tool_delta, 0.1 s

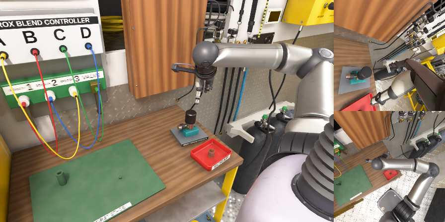R 131 332 624, -1 100 0, 38 0 93, 81, tips 13 -10 103, 20 89 104, 5 90 105, -8 33 55. Base. Camera 553, 1 54 84, 100 -3 0

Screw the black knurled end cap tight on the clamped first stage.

R495497495500499500500t500499500i500500500m500500501r500500500
